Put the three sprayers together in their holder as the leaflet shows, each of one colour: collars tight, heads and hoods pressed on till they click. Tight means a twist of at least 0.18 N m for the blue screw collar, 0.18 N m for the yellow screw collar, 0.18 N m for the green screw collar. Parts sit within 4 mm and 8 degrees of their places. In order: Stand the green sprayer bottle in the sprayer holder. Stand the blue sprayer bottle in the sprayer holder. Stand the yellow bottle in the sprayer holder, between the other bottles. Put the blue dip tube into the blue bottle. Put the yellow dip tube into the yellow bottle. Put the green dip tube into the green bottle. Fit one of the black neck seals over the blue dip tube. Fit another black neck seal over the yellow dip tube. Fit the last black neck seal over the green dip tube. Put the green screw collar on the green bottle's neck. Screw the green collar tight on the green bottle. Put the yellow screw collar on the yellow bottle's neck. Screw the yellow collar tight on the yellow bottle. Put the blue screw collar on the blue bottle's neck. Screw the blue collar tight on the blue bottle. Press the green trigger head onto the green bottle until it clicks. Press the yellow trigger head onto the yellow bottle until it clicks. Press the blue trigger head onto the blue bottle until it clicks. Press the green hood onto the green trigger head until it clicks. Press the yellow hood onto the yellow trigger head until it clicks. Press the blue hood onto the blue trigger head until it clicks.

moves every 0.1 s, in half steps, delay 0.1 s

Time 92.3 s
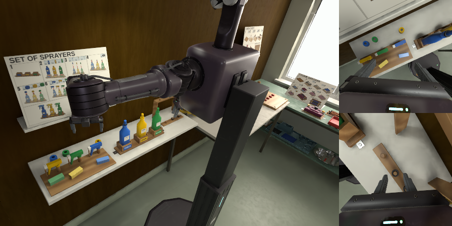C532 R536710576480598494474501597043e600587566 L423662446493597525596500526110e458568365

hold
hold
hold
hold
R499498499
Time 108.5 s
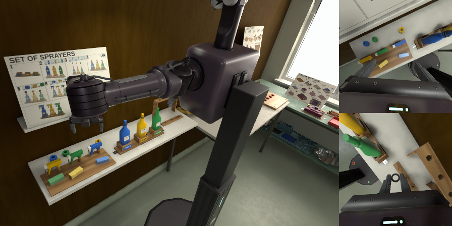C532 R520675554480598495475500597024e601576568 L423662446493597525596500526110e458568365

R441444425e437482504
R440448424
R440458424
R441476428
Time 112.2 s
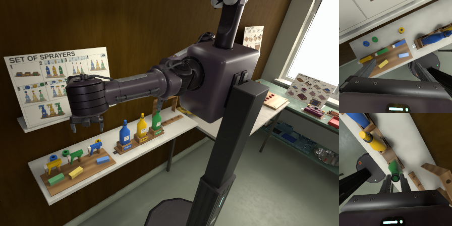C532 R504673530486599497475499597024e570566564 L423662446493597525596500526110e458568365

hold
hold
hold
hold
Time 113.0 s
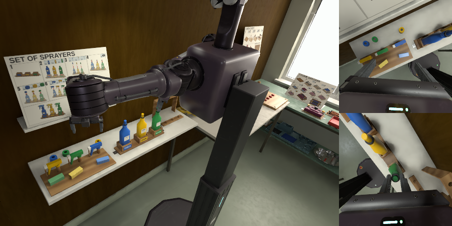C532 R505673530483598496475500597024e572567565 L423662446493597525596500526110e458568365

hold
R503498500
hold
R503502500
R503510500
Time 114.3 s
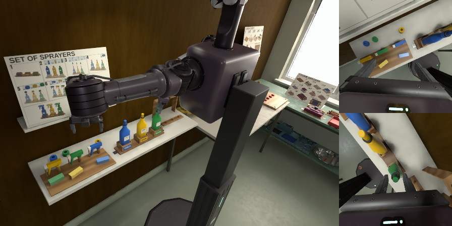C532 R505676530483598496475499597040e572569565 L423662446493597525596500526110e458568365

R504494501 L503494500500498500500
R507484501 L500484500
R523476505 L490486502504492501500
R552476512499502501500 L473506506510480504500
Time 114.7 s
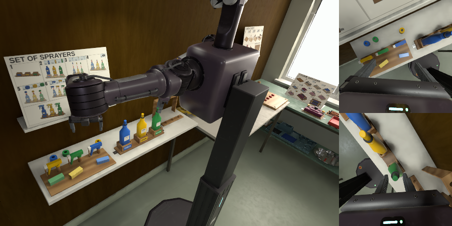C532 R508673531483598496475499597040e575567566 L421661446491596527595500531110e459568365

R578476522499506501500 L459534506513474506500
R594474531500512500500 L448560507513472506500
R597470539500520500500e607480508 L444578508513472506460e474510538
R594468545500530500500e609480496 L442586510512476508460
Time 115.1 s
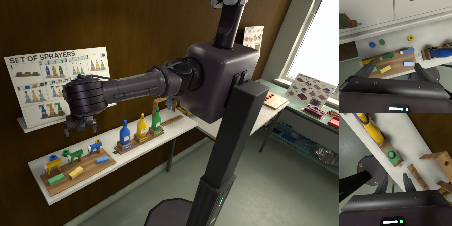C532 R525667537482598498484499599040e596564568 L410672448482593533588500548110e455569369

R587464552499540499500 L444588511512478508460
R581462563499548499500 L443584515512478508500e466536564
R569462573500558500500 L447586517509478508460
R555466585500572500500 L449586521509480508470
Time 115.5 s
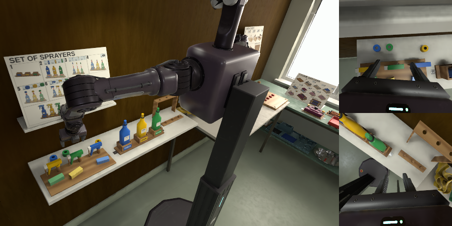C532 R542659551482598504520500598040e621562564 L398692451472589536578500562070e448576382

R539478584500578500500 L446582527509482508500
R522500571500574497500 L451576531506486505500
R509518549500556497500 L460564529503490506500
R503528524500532500500 L474544522
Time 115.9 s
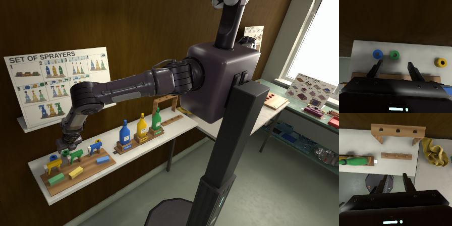C532 R547659566487598512567500575040e625564562 L387709457465586536572500570064e446589398

R505524507501514501500 L486522512501498501500
R506510500e487496505 L496504504
hold
hold
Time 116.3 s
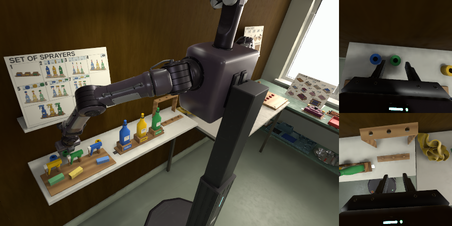C532 R547662567487598513571500570040e624564563 L385712459464586536571500570054e446593402

L501500499
hold
hold
hold
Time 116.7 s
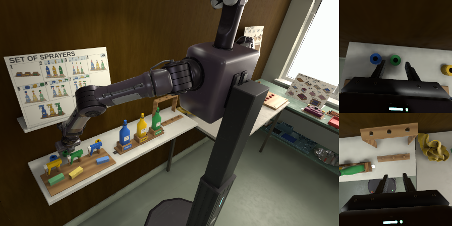C532 R547662567487598513571500570040e624564563 L385712459464586536571500570054e446593402

hold
hold
hold
hold
R500498497
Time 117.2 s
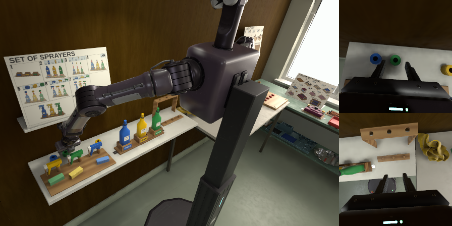C532 R547662567487598513571500570040e624564563 L385712459464586536571500571054e446593402

hold
hold
R501500499
hold
hold
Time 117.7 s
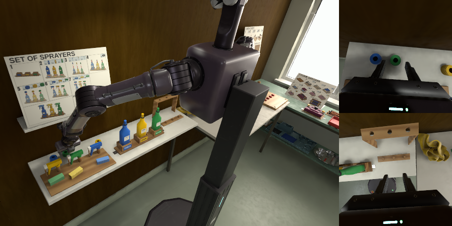C532 R547662567487598513571500570040e624563563 L385712459464586536571500570054e446593402

L499504501
L496514504
L495524509
L493530510
L493526510
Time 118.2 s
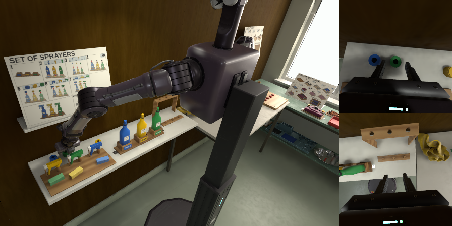C532 R547662567487598513571500570040e624563563 L383717460464586536571500570054e448598407

L495518506
hold
L501500501
L501496499500500503460
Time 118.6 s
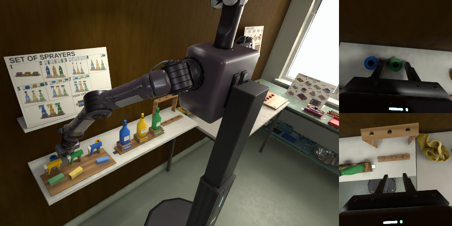C532 R547662567487598513571500570040e624563563 L382720461464586536571500570054e449602410

L501498499499500501460
L503498497500500500460
hold
hold
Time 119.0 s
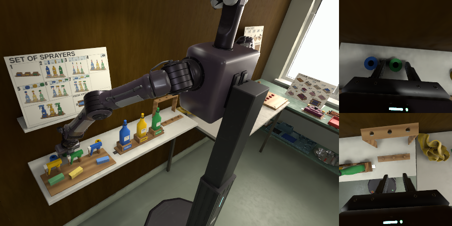C532 R547662567487598513571500570040e624563563 L382720461464586536571500570054e449602410

hold
L501498499500500500460
L501498499500500500490
L503496500500500500490
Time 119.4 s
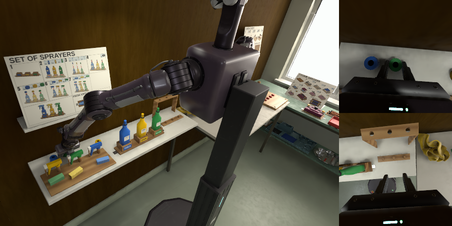C532 R547662567487598513571500570040e624563563 L382720461464586536571500570035e449602410

L508486497500500500490
L515472492e485468484
L532452497e481448464
L551434506e483438447
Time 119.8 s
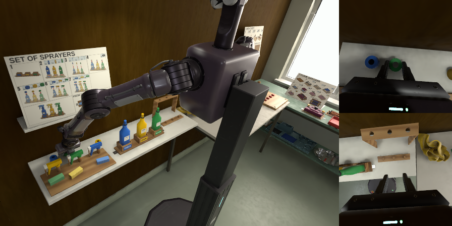C532 R547662567487598513571500570040e624563563 L384716461464586536571500571035e447594405

L569430519
L579436532500500500500
L584442541
L583446546
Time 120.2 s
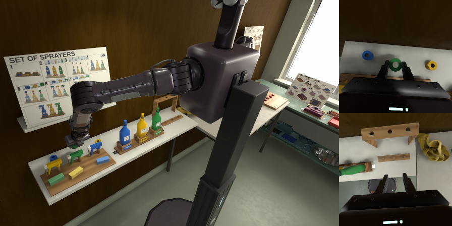C532 R547662567487598513571500570040e624563563 L402700467463586536571500571035e446584394

L582450550e496480499
L583454551e493484510
L583456551e494490516
L585458553
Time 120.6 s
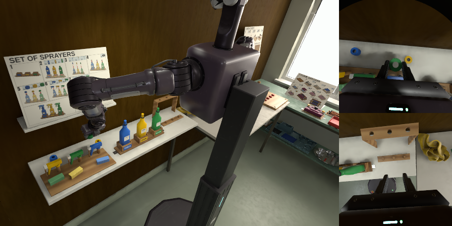C532 R547662567487598513571500570040e624564563 L417691477463586536571500571035e445580394

L583460554
L585462555
L585462555e491504554
L585464555500504500500e492502563
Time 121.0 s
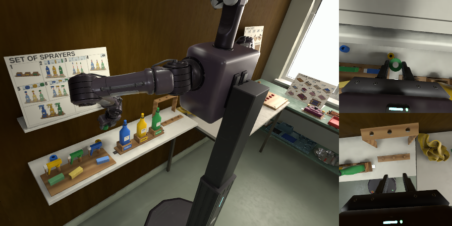C532 R547662567487598513571500570040e624563563 L436683489463586536571500571035e443581402

L582464558500508500500
L585466558500510500500
L585468558500512500500
L586468560500516500500e507508579
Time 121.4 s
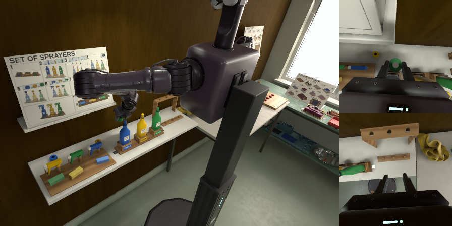C532 R547662567487598513571500570040e624564563 L454675502466586539575500566035e443583416

L586468560500518500500e510502582
L585468561500518500500e514504583
L586472560500518500500e520506583
L586474560500520500500e528506582
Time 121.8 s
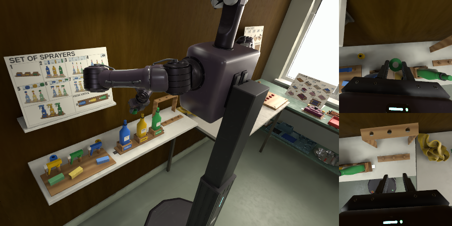C532 R547662567487598513571500570040e624564563 L473668516471586543583500556035e446584434

L586476560500522500500e529502578
L586478560500524500500e533504573
L585486558500528500500e534502566
L580494554501530499500e534500555
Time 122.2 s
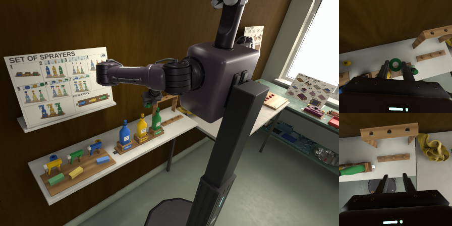C532 R547662567487598513571500570040e624564563 L494664532480586547593501538035e453585450

L556502537501522499500
L529510516501512499500
L511510502500506500500
L504504498500504500500
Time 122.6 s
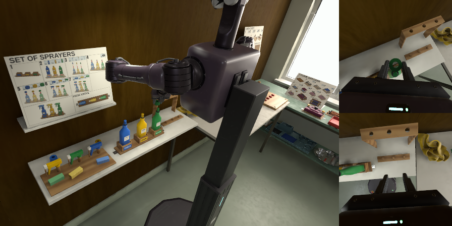C532 R547662567487598513571500570040e623563563 L502665538486586549596500527035e456586455

L501502499
hold
hold
hold
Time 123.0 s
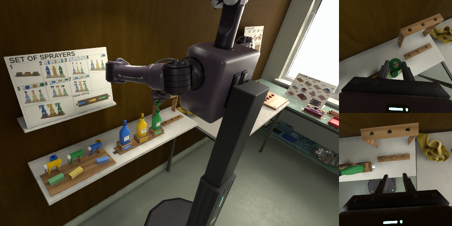C532 R547662567487598513571500570040e624563563 L502666538487586549597500526035e456586455

hold
hold
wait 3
L500500494
L498500493
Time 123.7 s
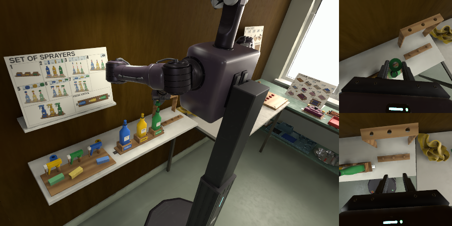C532 R547662567487598513571500570040e624563563 L502666538486586549597500526035e456586455

hold
hold
hold
L501500490
L503502481
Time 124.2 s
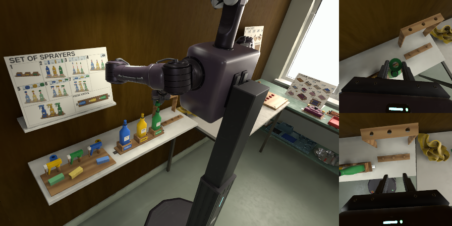C532 R547662567487598513571500570040e624563563 L502666537486586549597500526035e456586454

L507504474503500500500
L507504471
L506504473
L505504480
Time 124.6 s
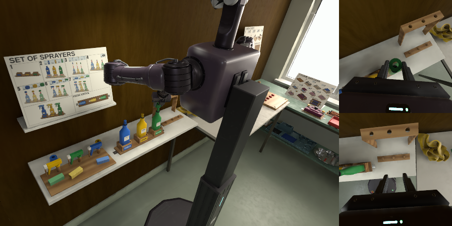C532 R547662567487598513571500570040e624563563 L503667532487585550597500526035e454587451

L502506489
L500508494
L500508497
L500510497e502498504
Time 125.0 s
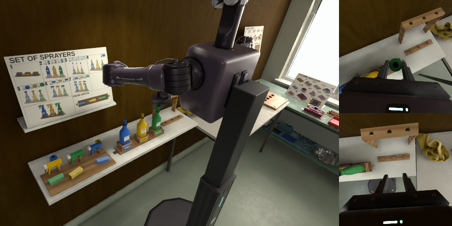C532 R547662567487598513571500570040e624563563 L504669531486585550597500526035e454588451

L501516496
L501520496
L501522499
L500522497
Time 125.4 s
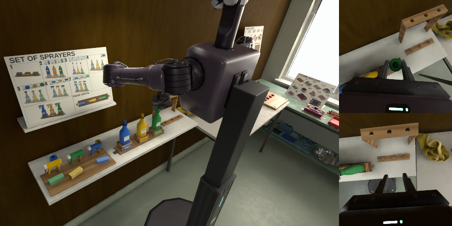C532 R547662567487598513571500570040e624563563 L504673531486585550597500526035e455589451

L500516497
L500508497
hold
hold
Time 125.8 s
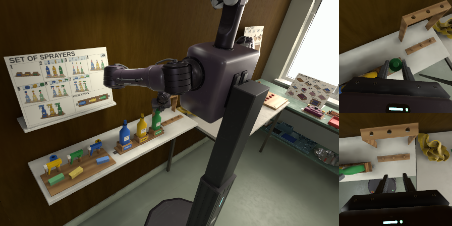C532 R547662567487598513571500570040e624563563 L504676531486585550597500526035e455590451

L500500497500500500511
hold
hold
hold
hold
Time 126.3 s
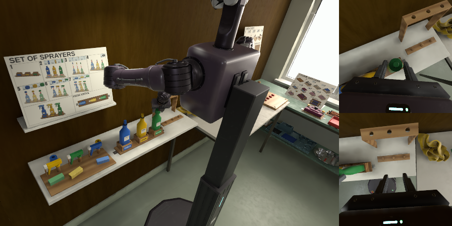C532 R547662567487598513571500570040e624563563 L504676531486585550597500526046e455590451

hold
L501498496499500499500
L501498496493500499500
L500500497483500495500
L500502497473500491500
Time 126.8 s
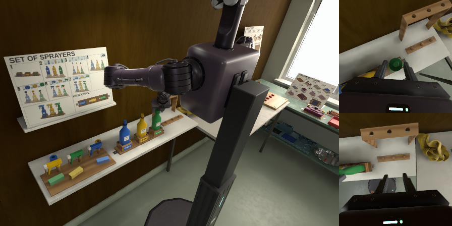C532 R547662567487598513571500570040e624563563 L504676531487588547597500526046e456591453

L500500497466500490500e527492541
L500500497460500491500
L501498496460500491500
L501498493461500489500e542484552
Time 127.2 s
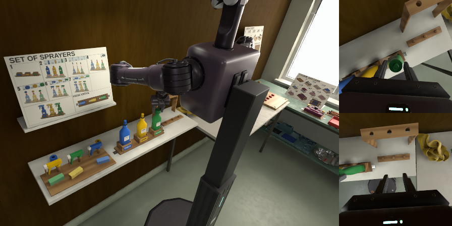C532 R547662567487598513571500570040e624563563 L504677531494598521597500526046e463589462

L501498493469500493500e539478546
L500498494480500495500e531480537
L498498496489500498479
L500498497496500499500
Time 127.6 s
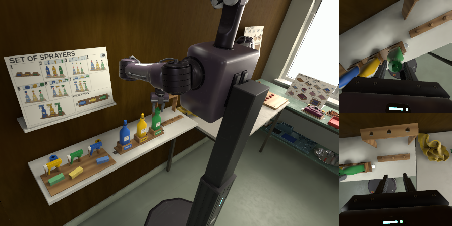C532 R547662567487598513571500570040e623563563 L504677530500600501597500526046e469585469

hold
hold
hold
hold
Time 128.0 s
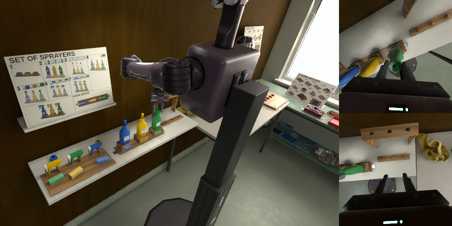C532 R547662567487598513571500570040e623563563 L504677530500600500597500526035e469585469

hold
hold
L500500497500524500500e505472513
L498500496500554500500
L498500496500580500500
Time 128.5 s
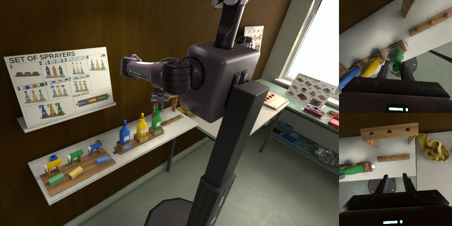C532 R547662567487598513571500570040e624563563 L504677530500600500600500506035e469581471

L500500497500598500500e506470508
L500500497500606500500
R500498497 L500500497501606501500
L501500496501606501500
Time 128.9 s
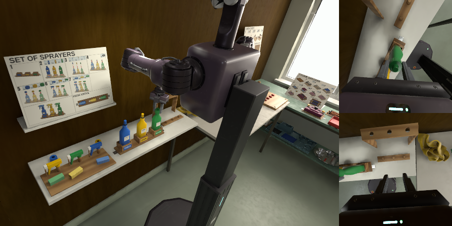C532 R547662567487598513571500570040e623563563 L504677530500600500576500435035e470575473

L500500497500608500500
L500500497500608500500
L498500496500608500500
L498500496500608500500
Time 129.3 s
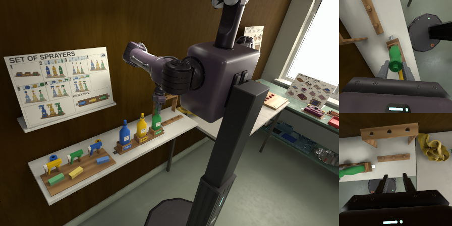C532 R547662567487598513571500570040e623563563 L504677530500600500515500401035e473568475

L498500496500608500500
L500500497501606501500e513480509
L500500497501606501500e504498504
L500500497500608500500e503506503
